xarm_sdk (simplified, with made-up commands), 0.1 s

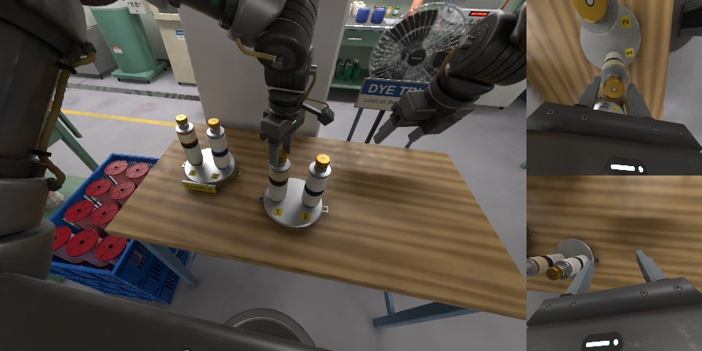R 546 -219 273, 33 9 -94, 26 -97 0, 74. L 499 41 214, 0 1 -100, -90 44 0, 47. Base. Head 11 49. Camera 127 14 558, 65 12 -75, 19 -98 0
right.set_servo_cartesian([545.9, -218.8, 272.9, -179.9, -19.9, 14.9])
right.set_gripper_position(572)
left.set_servo_cartesian([499.1, 40.6, 214.0, 179.7, 0.2, -115.9])
left.set_gripper_position(364)
base.move(0.0, 0.0, 0.0)
head.move(10.8, 48.8)

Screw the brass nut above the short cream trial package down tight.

right.set_servo_cartesian([546.1, -218.7, 272.8, -179.9, -19.9, 14.9])
left.set_servo_cartesian([499.4, 40.6, 213.8, 179.6, 0.2, -116.2])
left.set_gripper_position(55)
